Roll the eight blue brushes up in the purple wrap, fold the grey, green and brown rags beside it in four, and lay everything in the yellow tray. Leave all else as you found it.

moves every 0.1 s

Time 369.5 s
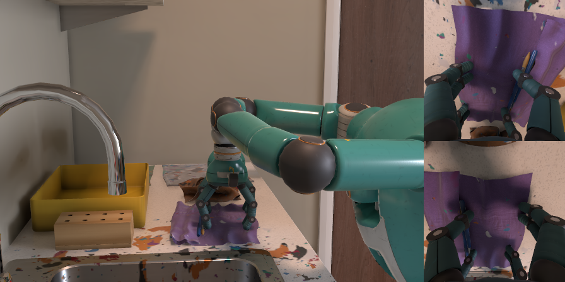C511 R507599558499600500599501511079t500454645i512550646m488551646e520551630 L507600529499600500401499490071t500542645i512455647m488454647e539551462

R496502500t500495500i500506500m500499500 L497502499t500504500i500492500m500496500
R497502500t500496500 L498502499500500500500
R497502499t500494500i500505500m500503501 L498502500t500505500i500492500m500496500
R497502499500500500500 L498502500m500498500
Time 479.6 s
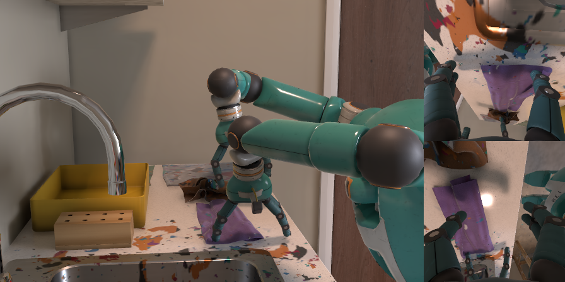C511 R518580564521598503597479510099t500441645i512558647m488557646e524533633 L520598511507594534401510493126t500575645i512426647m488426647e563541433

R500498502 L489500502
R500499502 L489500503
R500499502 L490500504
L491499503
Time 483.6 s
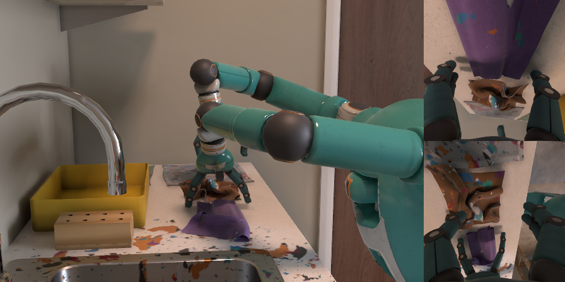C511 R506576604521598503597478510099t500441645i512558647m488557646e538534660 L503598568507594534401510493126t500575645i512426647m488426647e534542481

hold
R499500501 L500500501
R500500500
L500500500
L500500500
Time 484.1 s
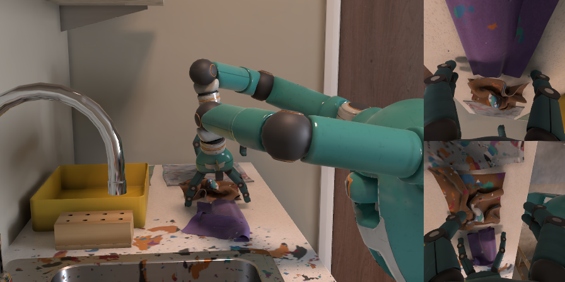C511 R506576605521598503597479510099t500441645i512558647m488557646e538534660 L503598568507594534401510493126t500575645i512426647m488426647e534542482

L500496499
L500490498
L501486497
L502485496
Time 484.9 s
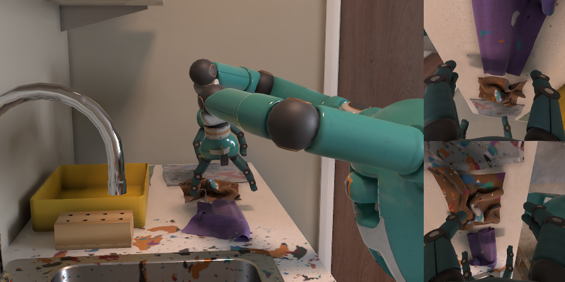C511 R506576605521598503597479510099t500441645i512558647m488557646e538534660 L507588560510596527401512492126t500575645i512426647m488426647e536536478

L516491475490501496500
L515495478490500497500
L515498480489500497500
L513498481489500497500
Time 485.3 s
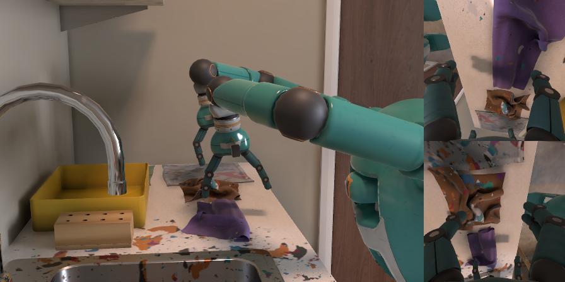C511 R506576605521598503597479510099t500441645i512558647m488557646e538534660 L515585549514598512402515491126t500575645i512426647m488426647e538531475

L511498485491500497500
L509499488493500498500
L506499493
hold
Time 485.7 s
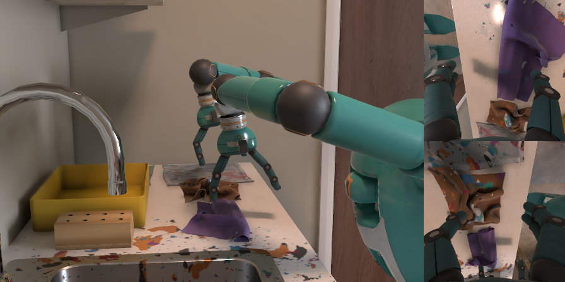C511 R506576605521598503597479510099t500441645i512558647m488557646e538534660 L519585544517599502402517489126t500575645i512426647m488426647e539529475

L500500500
hold
L499501499
L494502493503500499500
L488502485507500499500
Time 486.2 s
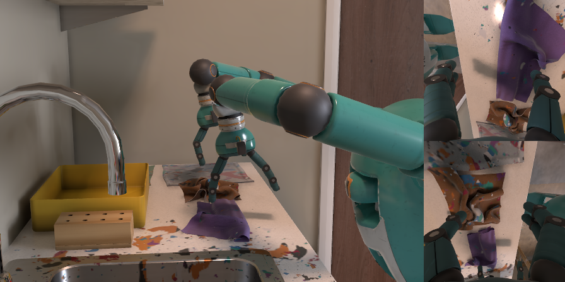C511 R506576605521598503597479510099t500441645i512558647m488557646e538534660 L517585542518598505402518490126t500575645i512426647m488426647e539530473

L483503479510501499500
L480504476511501500500
L481505476510500500500
L483506479508500500500
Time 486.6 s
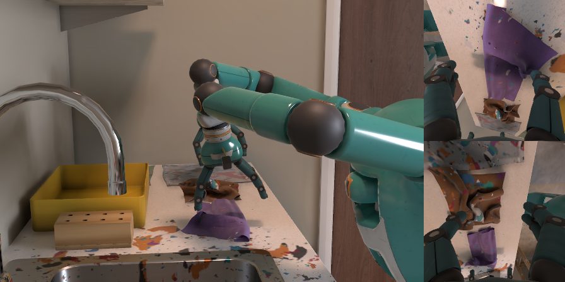C511 R506576605521598503597479510099t500441645i512558647m488557646e538534660 L509587532518596520402520493126t500575645i512426647m488426647e542535462

L486508485
L490510490501500500500
L493511493e501503497
L495511495e500502499
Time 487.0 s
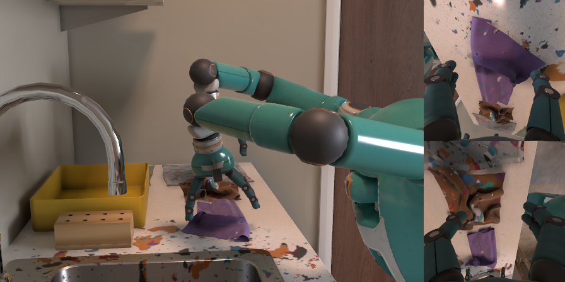C511 R506576605521598503597479510099t500441645i512558647m488557646e538534660 L505591528518596522402520494126t500575645i512426647m488426647e543538458

L497511498
L499512499
L500509500
L500507500
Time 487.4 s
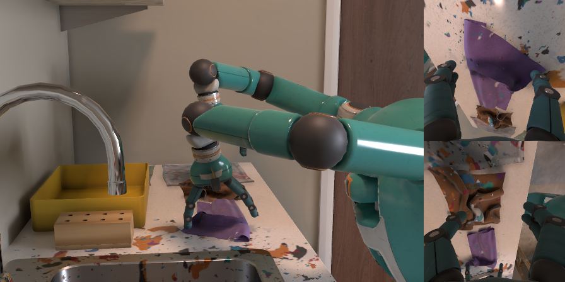C511 R506576605521598503597479510099t500441645i512558647m488557646e538534660 L504595527519596522402520494126t500575645i512426647m488426647e543540458

hold
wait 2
L500500500
L500501501
L500502501
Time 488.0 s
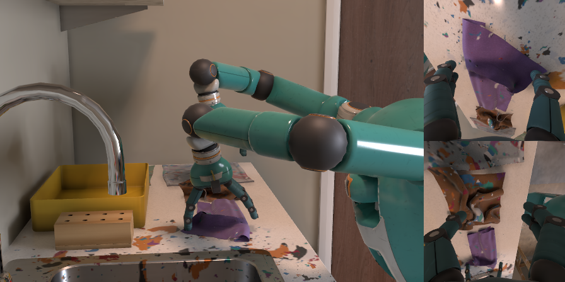C511 R506576605521598503597479510099t500441645i512558647m488557646e538534660 L504596527518596522402520494126t500575645i512426647m488426647e542541458

L501502500
L500502498
L499502495
L498503492
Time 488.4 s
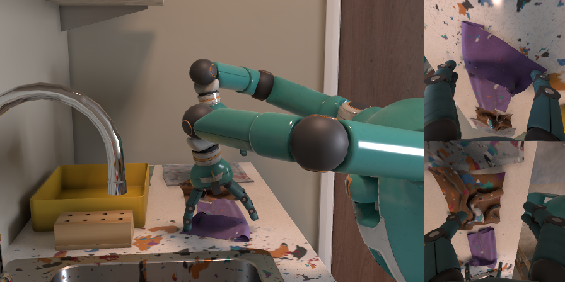C511 R506576605521598503597479510099t500441645i512558647m488557646e538534660 L504597526518596522402520494126t500575645i512426647m488426647e543541458

L498503491
L498503491
L498504490
L498504490t500500501
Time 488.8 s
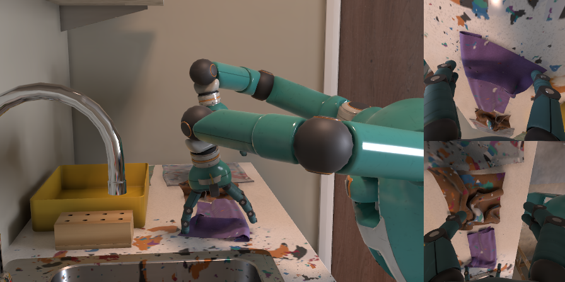C511 R506576605521598503597479510099t500441645i512558647m488557646e538534660 L503597523517596522402519494126t500576645i512426647m488426647e544541455

L498504490
L499504490t500499501
L499504490
L500504490t500498501
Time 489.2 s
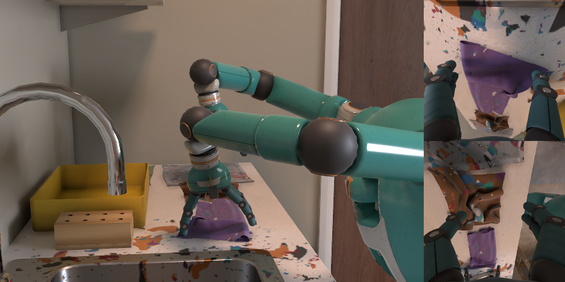C511 R506576605521598503597479510099t500441645i512558647m488557646e538534660 L503597519517596523402518494126t500577645i512426647m488426647e545541453

L500504490t500497501
L501504491
L502504491
L502504490
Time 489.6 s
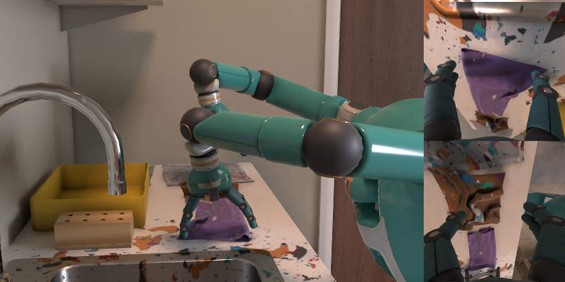C511 R506576605521598503597479510099t500441645i512558647m488557646e538534660 L503597516517596522402518494126t500576645i512426647m488426647e547542451

L502504490t500497501
L503504490
L504504490
L504504490
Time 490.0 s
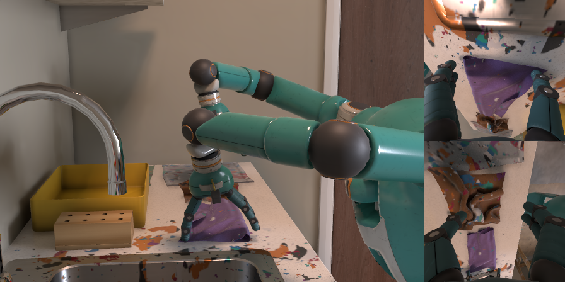C511 R506576605521598503597479510099t500441645i512558647m488557646e538534660 L504597512516596523402518494126t500576645i512426647m488426647e549542448

L504504491
L504504492
hold
Lt500496501
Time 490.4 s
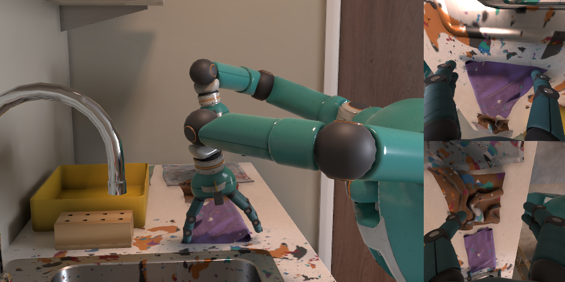C511 R506576605521598503597479510099t500441645i512558647m488557646e538534660 L505597510516596523402518495126t500576645i512426647m488426647e550542446

hold
hold
hold
hold
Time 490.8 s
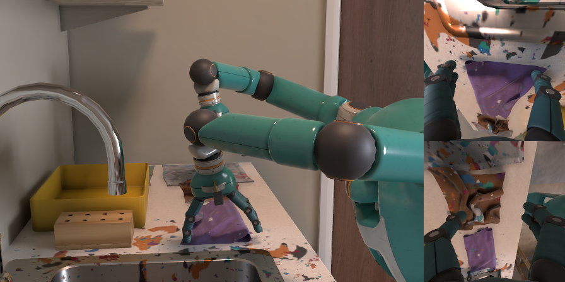C511 R506576605521598503597479510099t500441645i512558647m488557646e538534660 L505597510516596522402518494126t500576645i512426647m488426647e550542446

hold
R501500496t500491500i500508500m500509500
R502501493t500486501i500512501m500513501
R502502490i500512500 Lt500495503
R503502488i500508500m500508500
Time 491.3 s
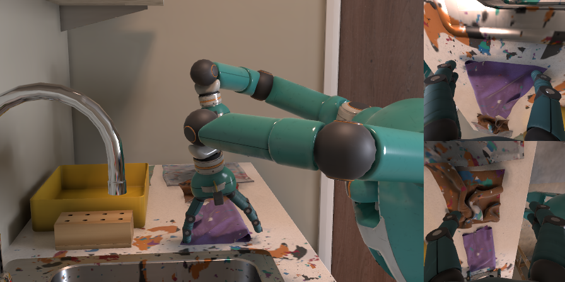C511 R507577602521598503597479510124t500428646i512570647m488570647e537534659 L505597510516596522402518494126t500576645i512426647m488426647e550542446

R503502486t500496499i500504499
R503502485 Lt500495502
R504502484
R504502483
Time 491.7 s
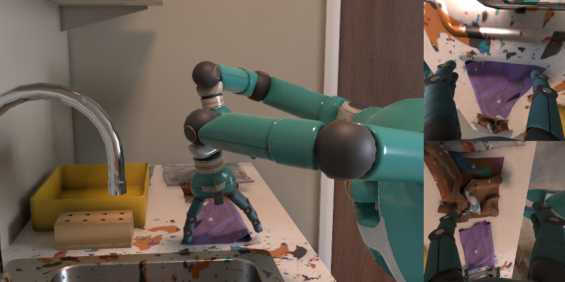C511 R508578596521598503597479510126t500425645i512573647m488574647e535534656 L505597510516596522402518494126t500575646i512426647m488426647e550542446

R504503482
R504503481e495498491 Lt500496501
R505503481e495497490
R505502481e494499489
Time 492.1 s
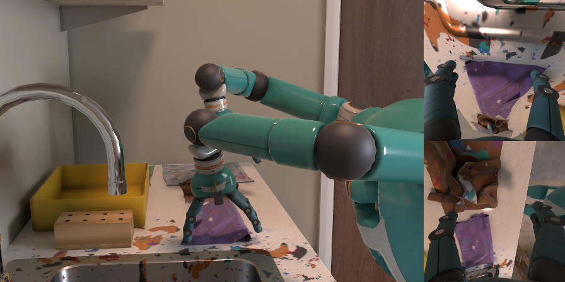C511 R510579588521598503597479510126t500424645i512574646m488574647e532533651 L505597510516596522402518494126t500575645i512426647m488426647e550542446

R505503480499500500500e493501488
R505503480e494500489
R505503481e494498487
R504503481
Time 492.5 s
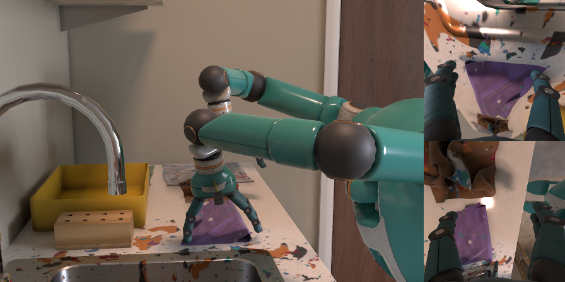C511 R513580579521598502597479511126t500424645i512574646m488574647e529533645 L505597510516596522402518494126t500575645i512426647m488426647e550542446

R504503482
R504502482
R504502483
R503502485
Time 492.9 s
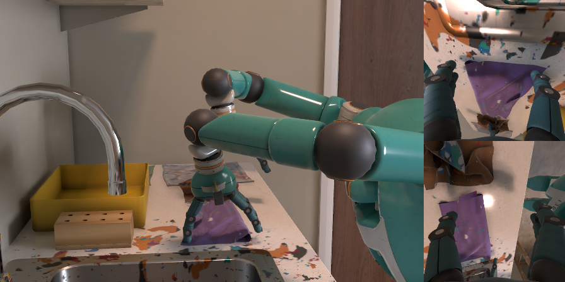C511 R515581571521598502597479511126t500424645i512574646m488574647e526534640 L505597510516596522402518494126t500575645i512426647m488426647e550542446

R503502487
R503502488
R503502489 Lt500496502
R502502492
